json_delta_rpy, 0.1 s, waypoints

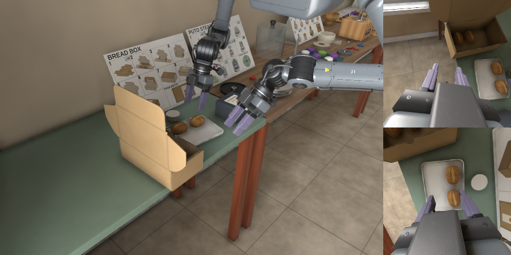R 367 -132 922, 27 -1 -96, -4 -100 0, 63. L 449 119 971, 60 -23 -76, -36 -93 0, 43. Camera 1133 603 1520, -59 -58 -56, -70 71 1

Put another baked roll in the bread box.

{"right": {"position": {"x": -31.9, "y": -9.5, "z": -39.1}, "rotation": {"roll": -0.2, "pitch": 0.4, "yaw": -0.2}}, "left": {"position": {"x": 1.0, "y": -0.4, "z": 0.2}, "rotation": {"roll": -0.1, "pitch": -0.4, "yaw": 0.4}}}
